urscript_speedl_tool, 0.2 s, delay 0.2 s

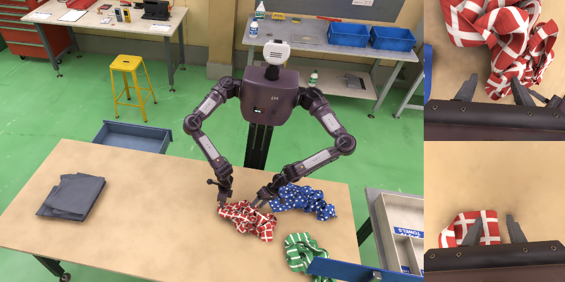R 80 1404 878, -1 100 -5, 29 5 95, 42. L 262 1373 839, -52 82 -23, -75 -57 -33, 60. Base. Camera 2217, 1 72 70, 100 -1 0

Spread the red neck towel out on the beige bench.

speedl(in_tool([-0.001, -0.004, -0.001, -0.02, 0.00, 0.00]), a=5) # right
rq_move(205) # right
speedl(in_tool([-0.006, 0.000, 0.000, 0.00, 0.00, 0.00]), a=5) # left
rq_move(186) # left
set_base([0.000, 0.000, 0.00])
